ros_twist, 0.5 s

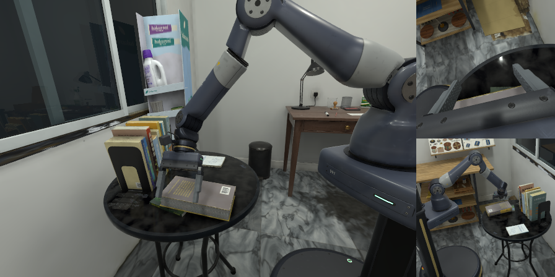R 568 -150 81, 29 51 -81, 86 -51 -1, 100. Base. Camera 589 306 390, -24 -92 -31, -96 26 -4

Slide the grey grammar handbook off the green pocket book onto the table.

twist: {linear: {x: -0.001, y: -0.003, z: -0.057}, angular: {x: 0.00, y: 0.00, z: 0.00}}
gripper: {position: 0.100}
cmd_vel: {linear: {x: 0.000, y: 0.000}, angular: {z: 0.000}}
